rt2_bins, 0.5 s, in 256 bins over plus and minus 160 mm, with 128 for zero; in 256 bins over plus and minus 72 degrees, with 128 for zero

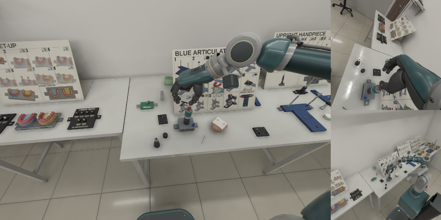R 451 -111 190, 2 5 -100, 39 92 6, 29, tips 14 25 124, 23 69 125, 6 69 126, -10 40 66, -21 39 60. Base. Head -6 49. Camera 130 -12 518, 65 -6 -75, -10 -100 0

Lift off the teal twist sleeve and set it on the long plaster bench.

0 139 108 138 128 128 121 178 128 128 128 128 128 128 128 128 128 128 128 128 128 128 128 128 128 128 128 128
